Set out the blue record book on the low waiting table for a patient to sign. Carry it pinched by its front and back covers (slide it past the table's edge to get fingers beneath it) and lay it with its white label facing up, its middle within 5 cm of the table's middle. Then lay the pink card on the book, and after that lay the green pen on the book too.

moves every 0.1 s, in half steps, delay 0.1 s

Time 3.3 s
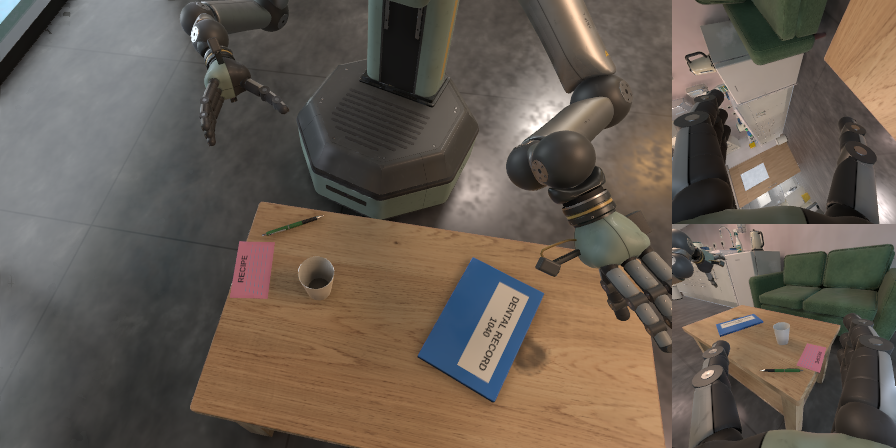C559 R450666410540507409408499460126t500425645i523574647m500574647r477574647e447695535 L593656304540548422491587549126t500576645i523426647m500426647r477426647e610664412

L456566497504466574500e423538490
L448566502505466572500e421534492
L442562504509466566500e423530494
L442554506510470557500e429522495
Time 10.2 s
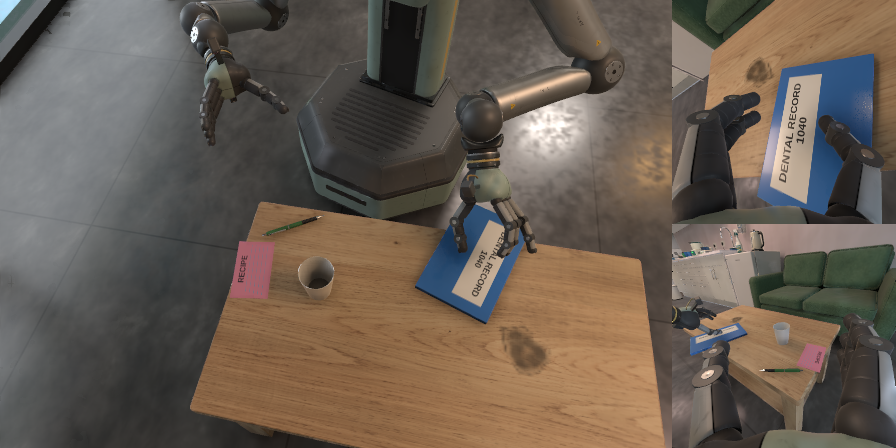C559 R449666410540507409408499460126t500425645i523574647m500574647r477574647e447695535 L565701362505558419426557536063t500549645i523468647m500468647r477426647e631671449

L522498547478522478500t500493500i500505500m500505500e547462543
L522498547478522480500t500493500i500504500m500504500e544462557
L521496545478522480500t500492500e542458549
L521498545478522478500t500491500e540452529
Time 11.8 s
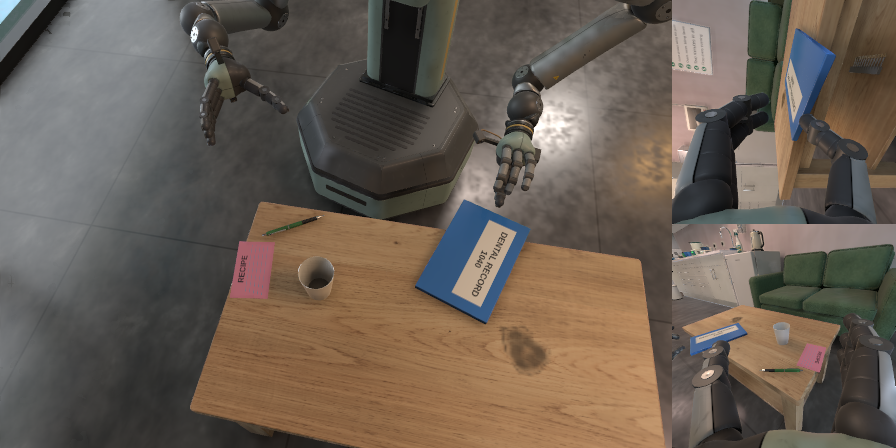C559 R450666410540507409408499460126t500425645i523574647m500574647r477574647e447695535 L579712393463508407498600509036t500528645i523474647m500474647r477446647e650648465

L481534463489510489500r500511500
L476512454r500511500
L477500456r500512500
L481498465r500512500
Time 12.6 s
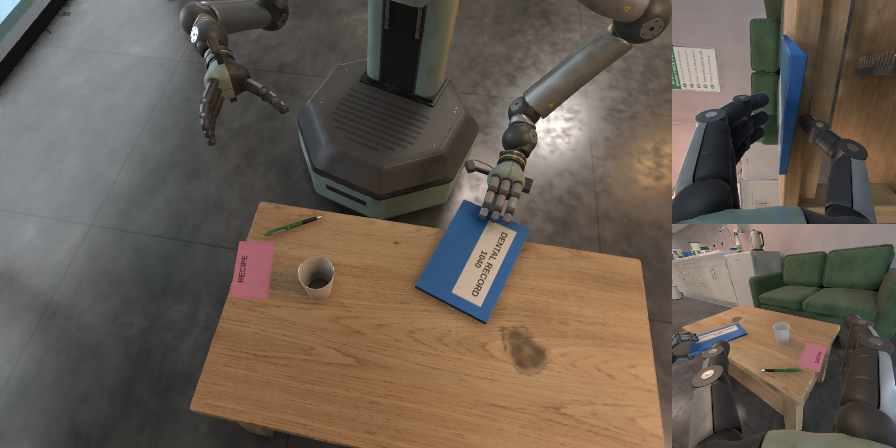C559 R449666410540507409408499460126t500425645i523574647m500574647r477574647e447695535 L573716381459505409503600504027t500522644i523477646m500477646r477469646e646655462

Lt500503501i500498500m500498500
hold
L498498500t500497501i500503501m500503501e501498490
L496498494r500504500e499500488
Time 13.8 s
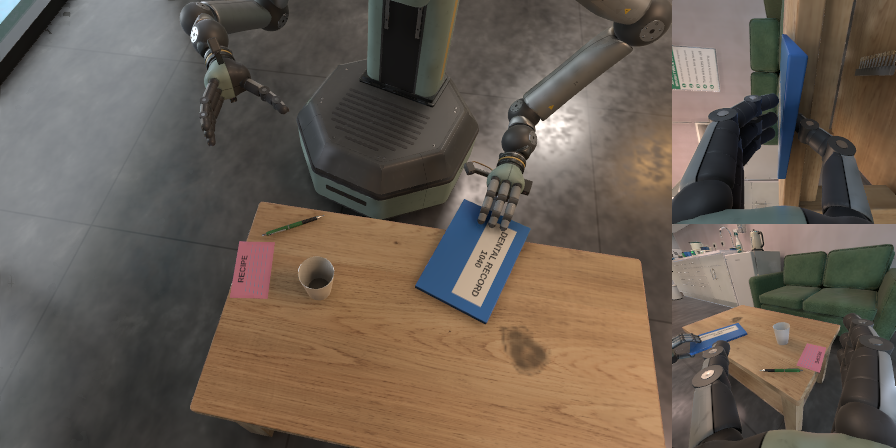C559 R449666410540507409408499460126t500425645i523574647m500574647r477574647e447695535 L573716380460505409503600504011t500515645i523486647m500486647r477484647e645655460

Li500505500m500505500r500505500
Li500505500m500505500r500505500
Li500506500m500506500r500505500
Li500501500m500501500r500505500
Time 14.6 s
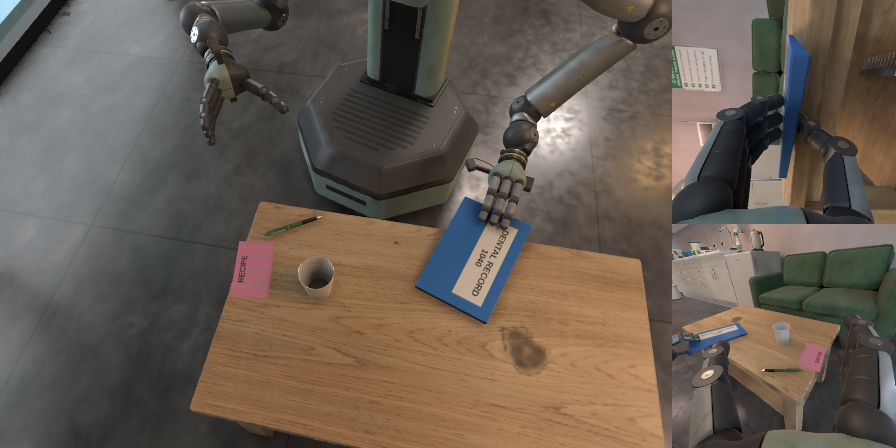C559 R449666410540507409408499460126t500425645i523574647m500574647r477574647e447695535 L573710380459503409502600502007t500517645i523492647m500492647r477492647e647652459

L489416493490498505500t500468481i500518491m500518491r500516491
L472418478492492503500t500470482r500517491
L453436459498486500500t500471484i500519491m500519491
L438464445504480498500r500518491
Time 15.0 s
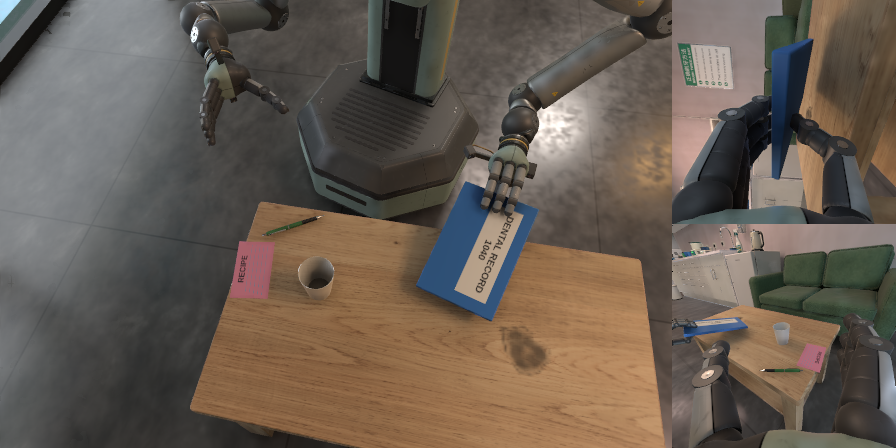C559 R449666410540507409408499460126t500425645i523574647m500574647r477574647e447695535 L567694375465499406501600499005t500514644i523492647m500492647r477491647e648649456

L427482435506476496500m500520490
L421488432508476495500e416618502
L421492434510476495500e397618492
L419494432510476495500e375614485
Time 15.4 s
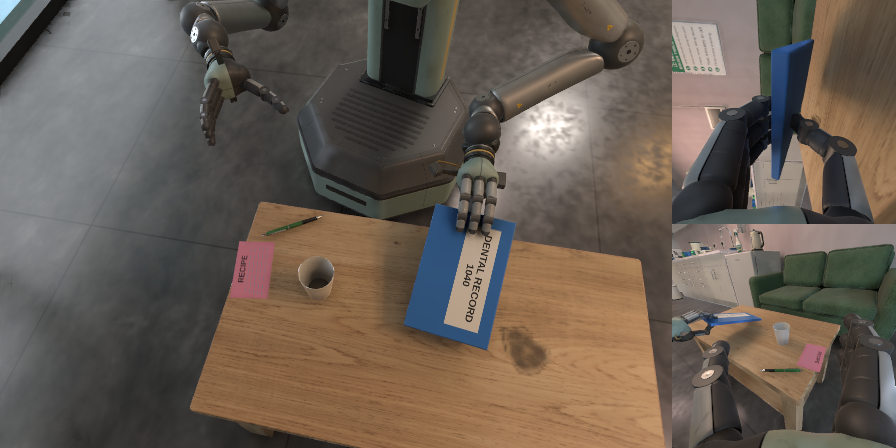C559 R449666410540507409408499460126t500425645i523574647m500574647r477574647e447696535 L549692358485506401504600506005t500514644i523492647m500492647r477491647e631673456

L427502441508478497500e372594483
L447520458506482498500
L470534476504488498500
L487536493502494498500
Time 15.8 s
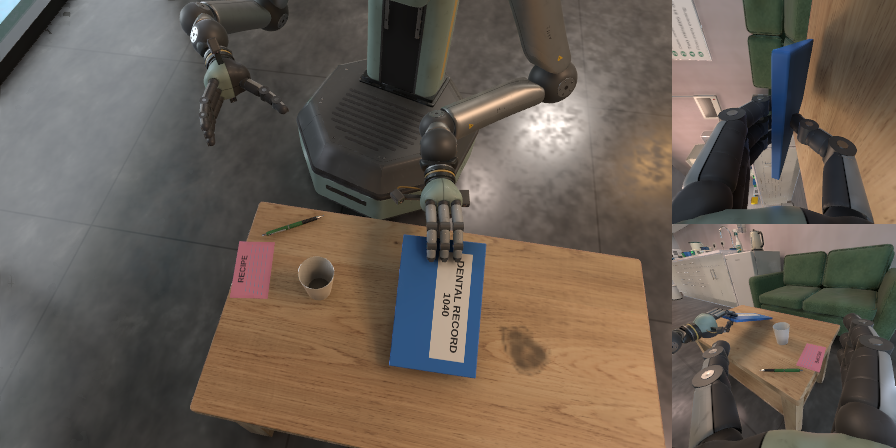C559 R449666410540507409408499460126t500425645i523574647m500574647r477574647e447695535 L539696350496511401505599510005t500514644i523492647m500492647r477491647e608689454

L500526500500496500500
L502512502
L502502502500500500500
hold
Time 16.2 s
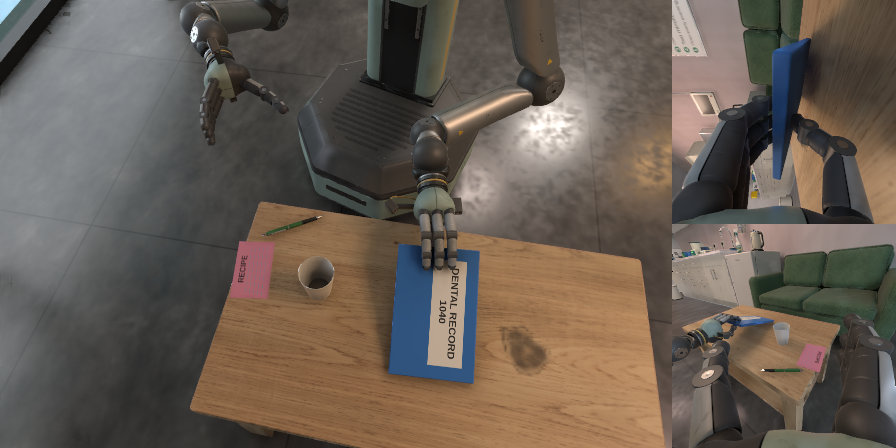C559 R449666410540507409408499460126t500425645i523574647m500574647r477574647e447695535 L539699350498511401505599511005t500514644i523492647m500492647r477491647e606690455

L500498500t500472485i500520490
L500498500504500500500t500485494i500510496m500510496r500509496
L500500500510500501500t500499500i500501500m500500501r500500501
L502500500516500501500t500501500i500499500m500499500r500499500
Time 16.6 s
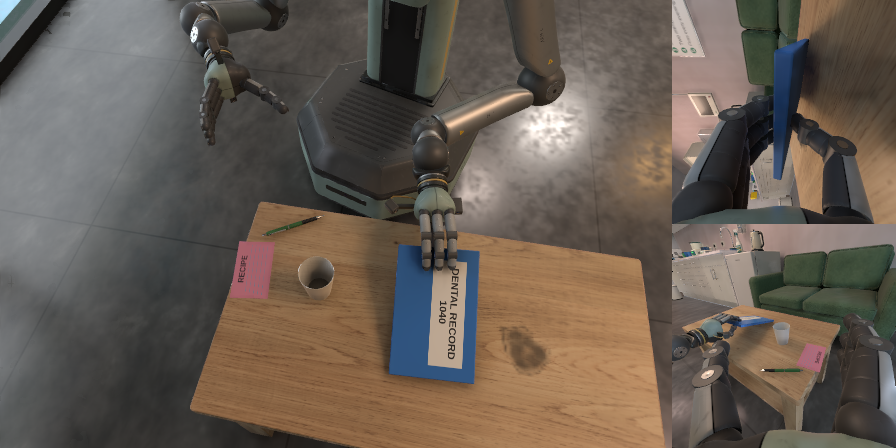C559 R449666410540507409408499460126t500425645i523574647m500574647r477574647e447695535 L539700350498516401505599516008t500516645i523491648m500491648r477491648e606689455

L500500498518500501500
L500500498518498501500t500500499i500499499m500499499r500499499
L500498498520498500500r500498500
L500498498520500500500t500503499i500495500m500495500r500495500
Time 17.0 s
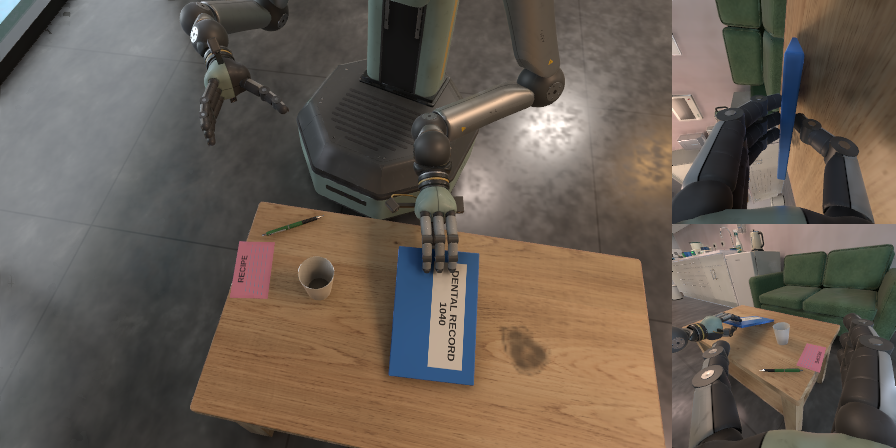C559 R449666410540507409408499460126t500425645i523574647m500574647r477574647e447695535 L539701349498528404504596528010t500518645i523490647m500490647r477490647e605690454

L500500496520500500500t500509500i500489500m500489500r500489500
L502500496522500500500t500514500i500486500m500486500r500487500
L500500496522500500500t500518500i500486500m500486500r500486500
L500500494522500500500t500520499i500487500m500487500r500487500
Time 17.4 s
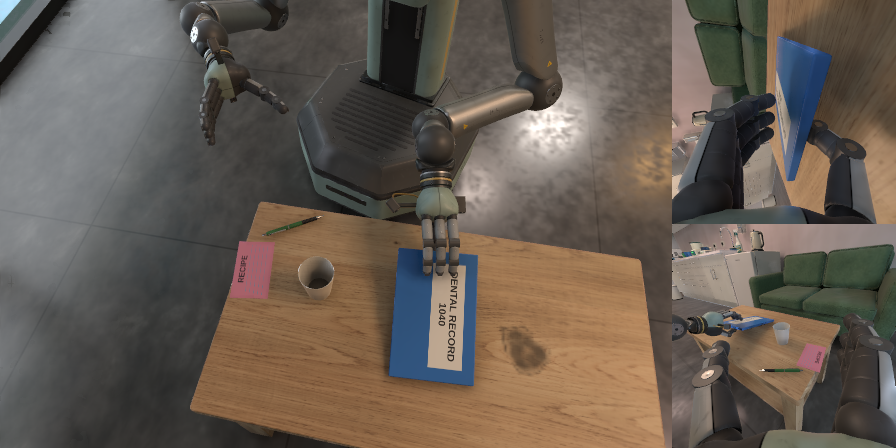C559 R449666410540507409408499460126t500425645i523574647m500574647r477574647e447695535 L539701348498543410504590543035t500530645i523477647m500477647r477477647e603690451

L499502492524498500500t500520498i500488500m500488500r500488500
L501502492524498502500t500520497i500488499m500488499r500488499e484500471
L500502494524500502500t500519497i500488499m500488499r500488499
L502502494524500500500t500518498i500488500m500488500r500488500
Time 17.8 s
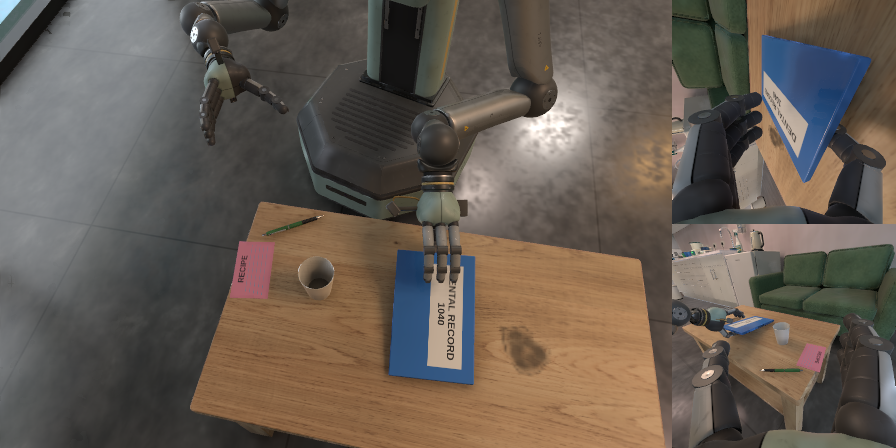C559 R449666410540507409408499460126t500425645i523574647m500574647r477574647e447695535 L539703347498560420503580560076t500555642i523461647m500461646r477461646e600690445

L501504492524498500500t500514498i500491500m500491500r500491500
L501504490522498500500t500508499i500494500m500494500
L501506492522500500500t500503501
L500508494522500500500t500500502
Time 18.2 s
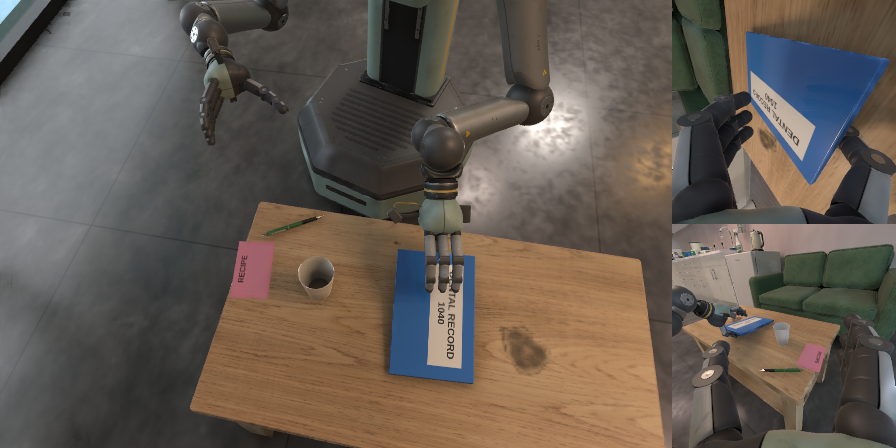C559 R449666410540507409408499460126t500425645i523574647m500574647r477574647e447695535 L539704345499571430503570571090t500562642i523454647m500454647r477455647e595690440

L501508492520500500500t500499502r500499500
L501510492518500501500t500498502
L501512492518498501500t500496501
L501512490518498501500t500496501
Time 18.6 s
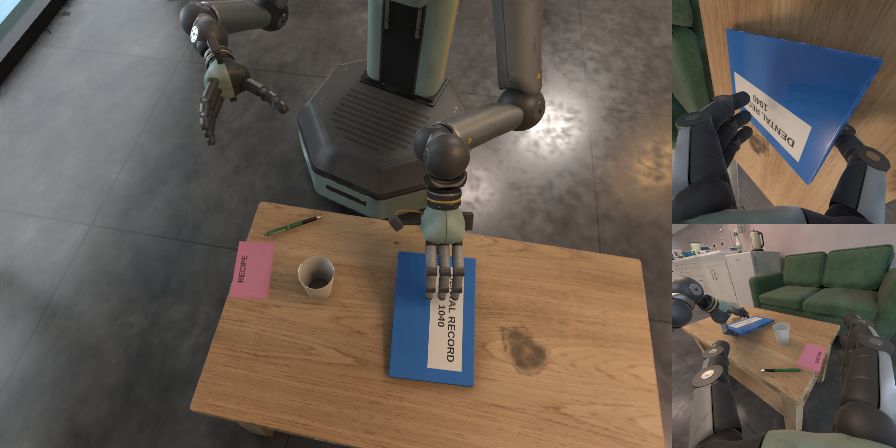C559 R449666410540507409408499460126t500425645i523574647m500574647r477574647e447695535 L539705344499581442502558581088t500559644i523454647m500454647r477454647e590689435

L501514488516500501500t500495501
L502510498510500501500t500494501
L503506512504500500500t500494501
L504502522
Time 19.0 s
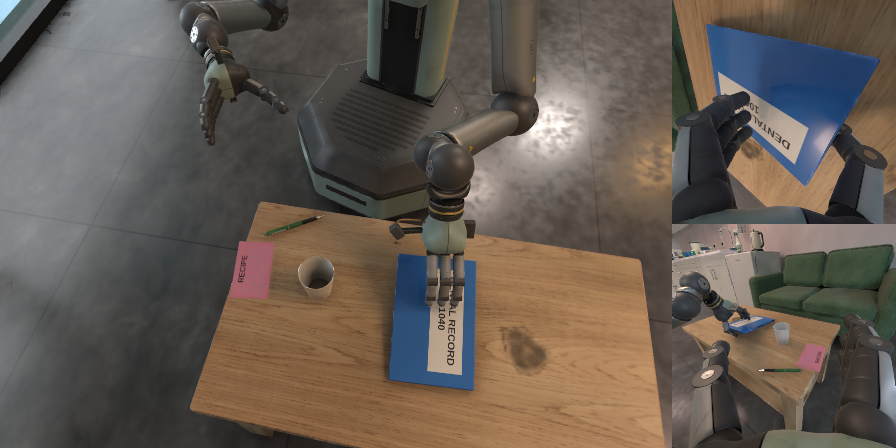C559 R449666410540507409408500460126t500425645i523574647m500574647r477574647e447695535 L539707344499587450502550587080t500552645i523454647m500454647r477454647e588689433

L506500528t500498501
L504492532
L504482532
L504472526t500501500
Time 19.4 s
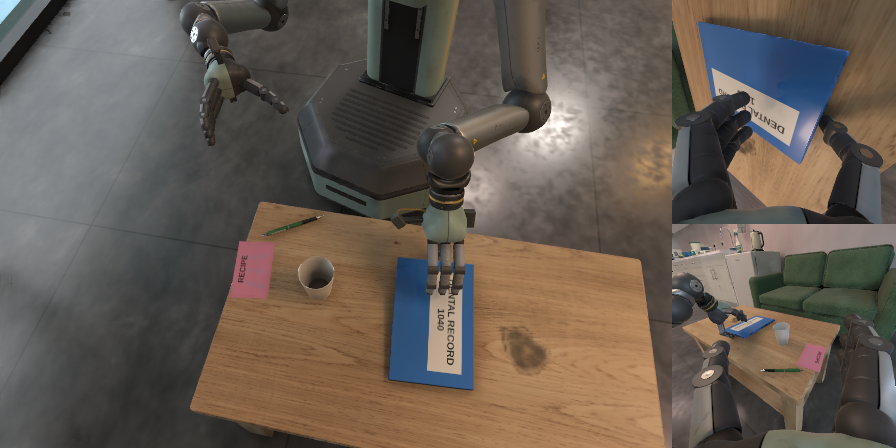C559 R449666410540507409408499460126t500425645i523574647m500574647r477574647e447695535 L540706350499586449502551586079t500551646i523454647m500454647r477454647e596687434

L503468518
L501474510t500500499
Lt500499499
L500496502t500498499
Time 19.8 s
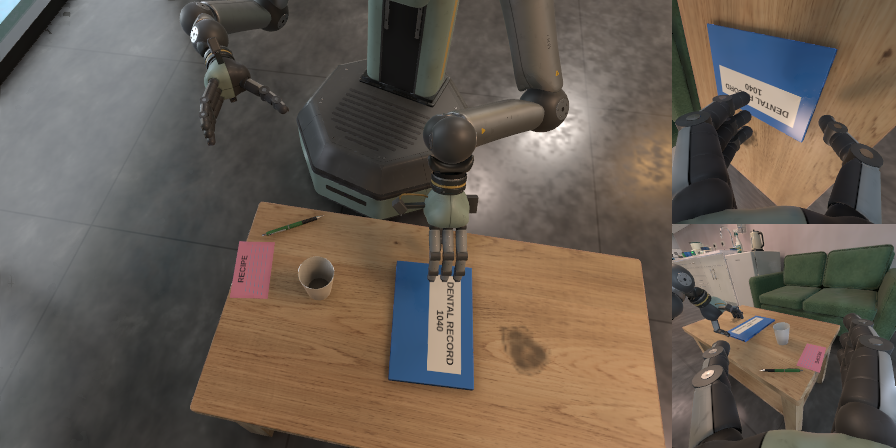C559 R449666410540507409408499460126t500425645i523574647m500574647r477574647e447695535 L541701352499586449502551586079t500551645i523454647m500454647r477454647e600684431

Lt500497500
Lt500498500
R502500498498498502500 L502488500
R503502492497494508500 L506470502
R507504483493488515500 L516444501498500500500
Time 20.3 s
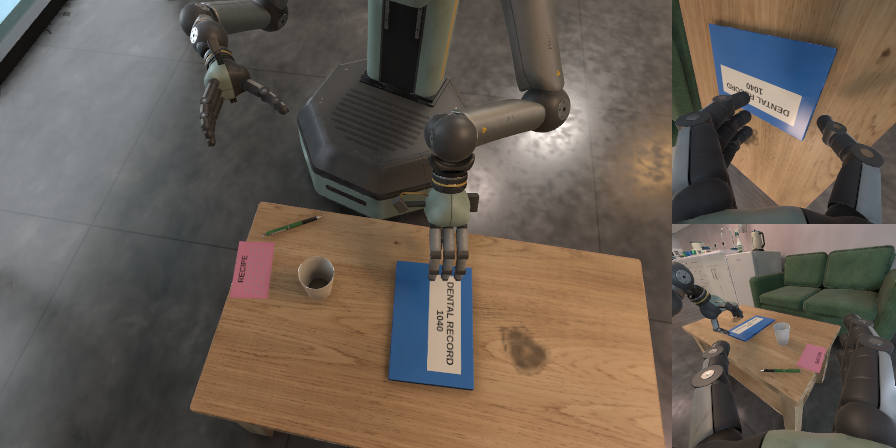C559 R450666409541507409409497458126t500425645i523574647m500574647r477574647e446695534 L541698353499586449502551586077t500549645i523454647m500454647r477454647e601683429

R510508475492484521500 L526422502496500500500
R512508469490482525500 L544418503494500500500
R514508467490480527500 L564422503488500501500
R516508467490478527500 L579430504482500501500e557476518
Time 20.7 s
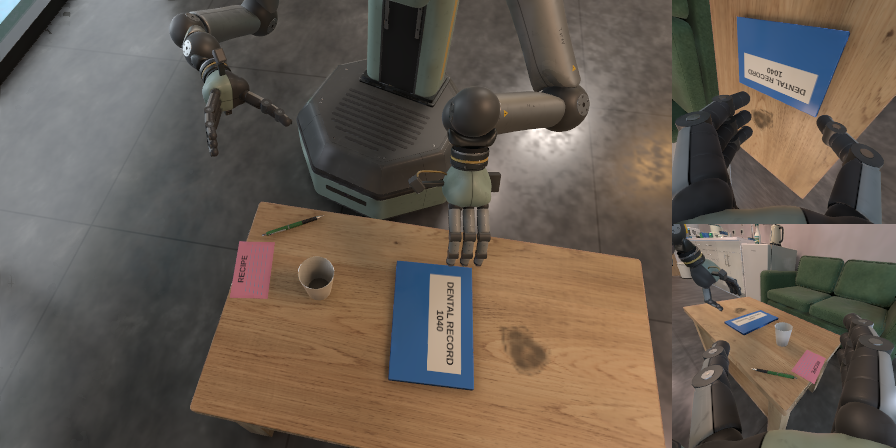C559 R453668403552509415418478447126t500425645i523574647m500574647r477574647e438693526 L551682353498583445502555583077t500549645i523454647m500454647r477454647e609677427

R514508467490480527500 L583436506480500499500e556480528
R514508467488480527500 L583440506480500499500
R514508467488480527500 L579444504482500499500
R514508467490480529500 L564452503484498499500
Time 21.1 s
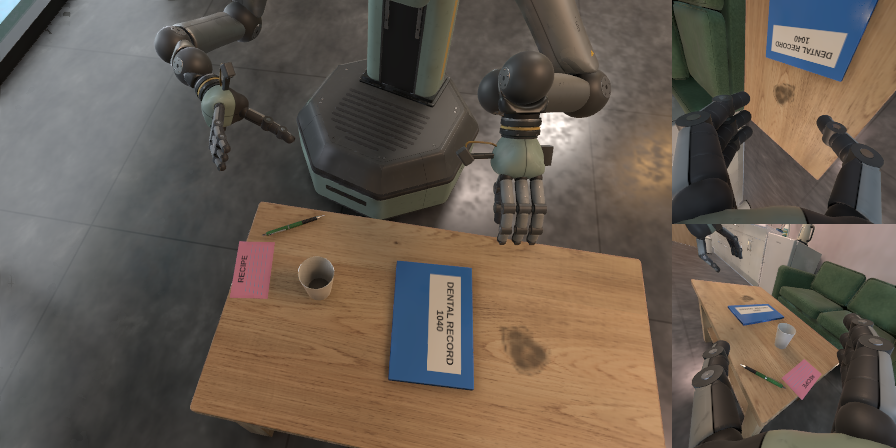C559 R456671395562514423433458439126t500425645i523574647m500574647r477574647e430689515 L568669353497575433502567575077t500549645i523454647m500454647r477454647e618676434

R514508467490478529500 L548464502488498499500
R514508467490478527500 L528480502492498499500
R514508467490480527500 L512490501
R516508467488480529500e458458451
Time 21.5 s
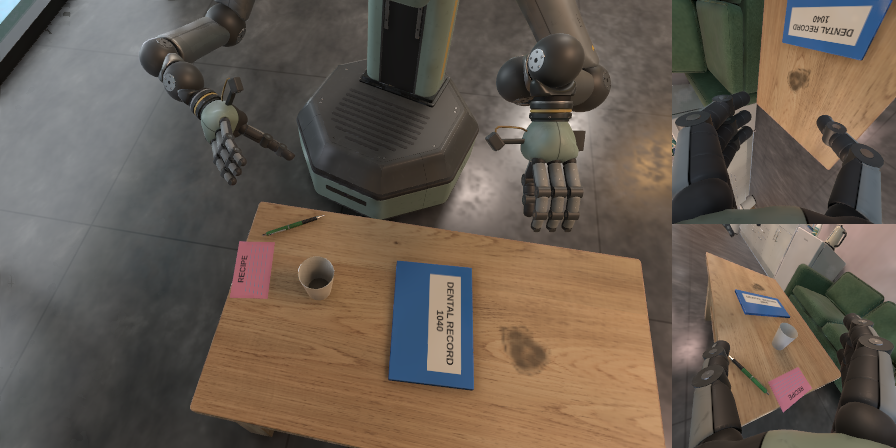C559 R460673387571523434457439433126t500425645i523574647m500574647r477574647e422682503 L576664353498570429501571570077t500549645i523454647m500454647r477454647e619676437

R514508467488480527500e458452451
R514506467490480527500e464450447
R516506467490478527500e468448446 L500500502
R516508467488478529500e472446444
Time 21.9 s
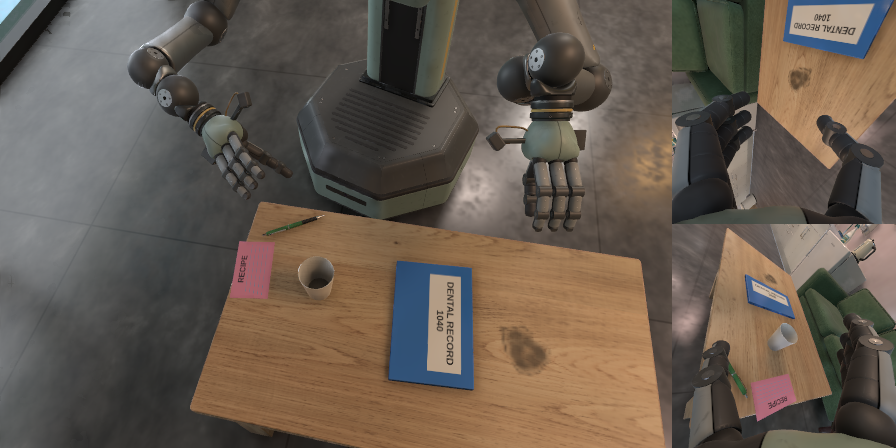C559 R463675380575532442479428434126t500425645i523574647m500574647r477574647e414672492 L576664353498570429501571570077t500549645i523454647m500454647r477454647e620676437

R514508467488480529500
R516506467490480529500
R518506467490480527500
R518506467490480527500e496442444
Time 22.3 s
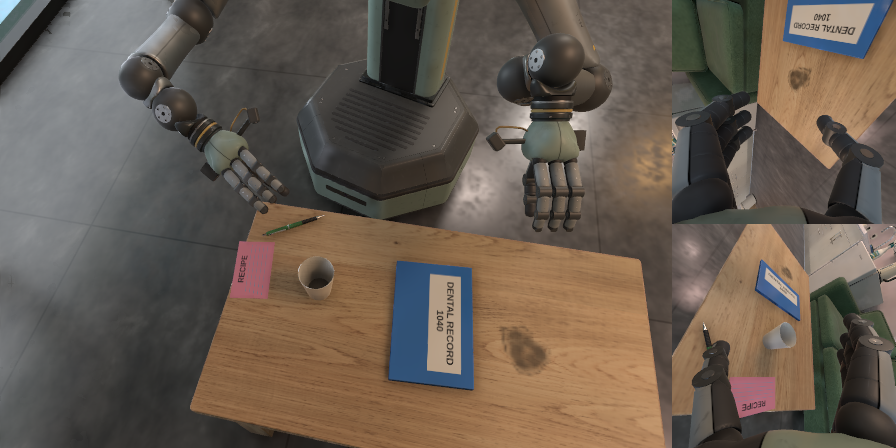C559 R466677373576543451505421439126t500425645i523574647m500574647r477574647e412661480 L576664353498570429501571570077t500549645i523454647m500454647r477454647e620676437

R516508469490480527500e496438448
R514506467488480527500
R516506467488480527500
R516508467488480529500
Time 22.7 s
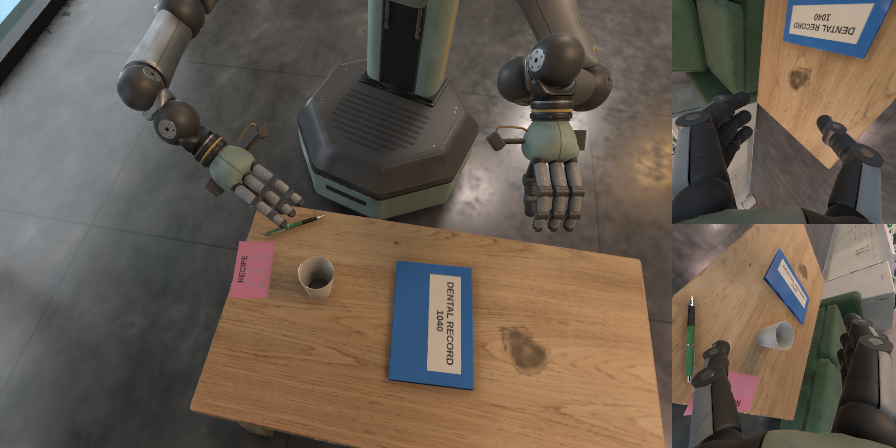C559 R469680365573554458530420448126t500425645i523574647m500574647r477574647e413649468 L576664353498570429501571570077t500549645i523454647m500454647r477454647e620676437

R516512469490480529500
R514532475490480525500
R509564483492482523500
R505580492493488519500
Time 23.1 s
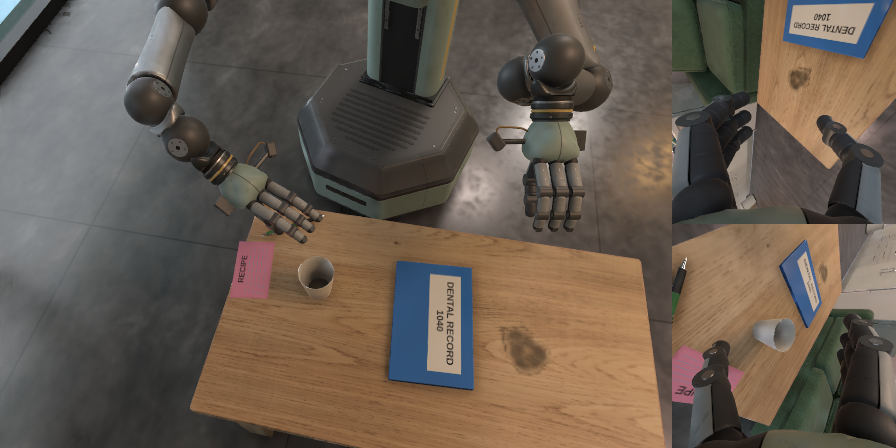C559 R472691359566566465554425461126t500425645i523574647m500574647r477574647e420641459 L576664353498570429501571570077t500549645i523454647m500454647r477454647e620676437

R504572498495492512500
R500554502496496506500
R500534502
R500520502
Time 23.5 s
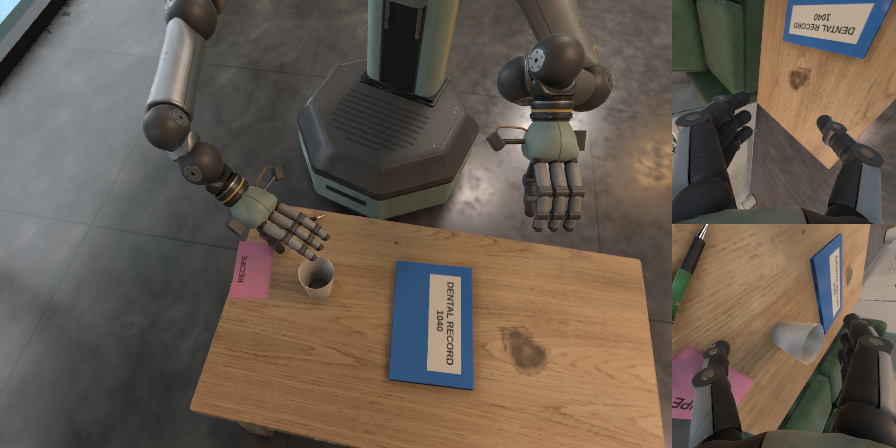C559 R472701359564568466559427465126t500425645i523574647m500574647r477574647e423643457 L576664353498570429501571570077t500549645i523454647m500454647r477454647e620676437

hold
hold
hold
Rt500498499
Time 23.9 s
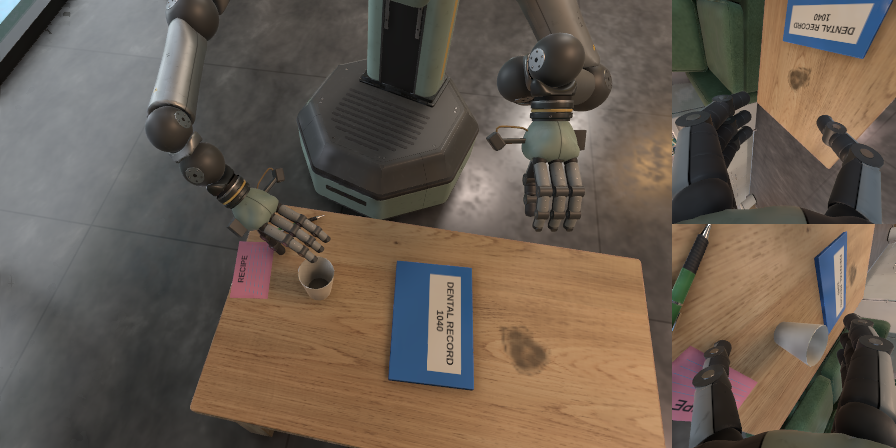C559 R472701359563569466559428464126t500427646i523574647m500574647r477574647e424643457 L576664353498570429501571570077t500549645i523454647m500454647r477454647e620676437

hold
R498506502
R490504503t500497498
R478500504t500496498
R465500509
R459500515t500494498
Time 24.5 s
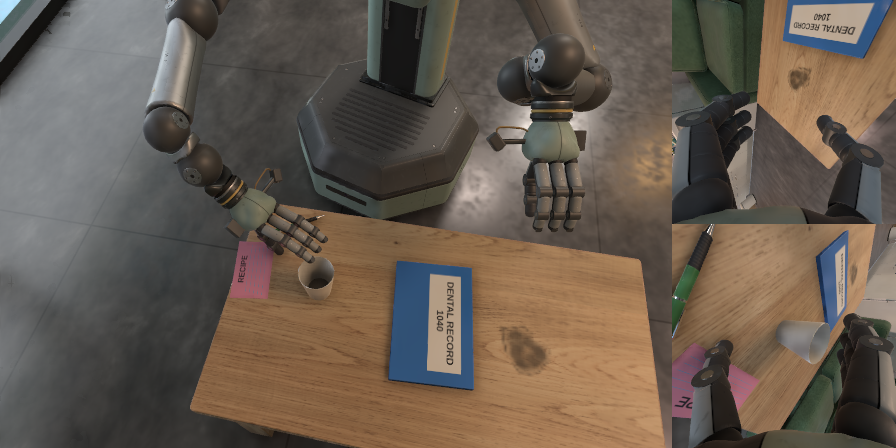C559 R470701359564569466559428464126t500428646i523574647m500574647r477574647e422642458 L576664353498570429501571570077t500549645i523454647m500454647r477454647e620676437

R463500517t500494498
R471500512t500493498
R482502507t500493497
hold
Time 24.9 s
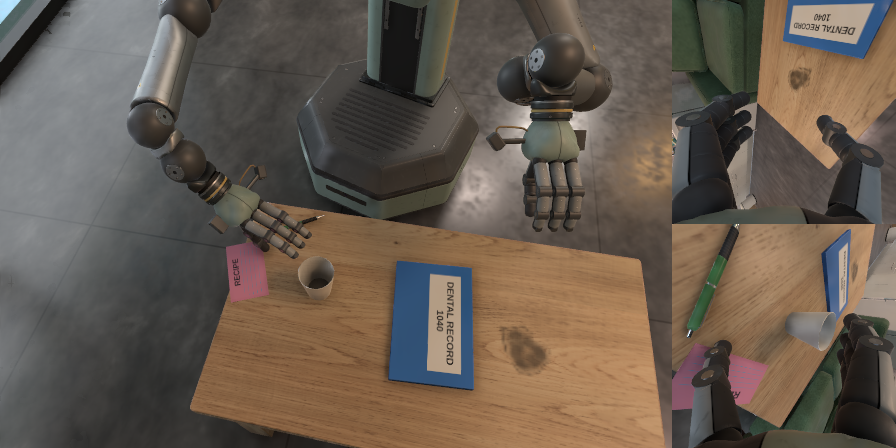C559 R463701361564568465559427465126t500426646i523574647m500574647r477574647e419642459 L576664353498570429501571570077t500549645i523454647m500454647r477454647e620676437

hold
R498502504t500493497
hold
R498500504t500498498i500499500m500499500r500499500 L500494502
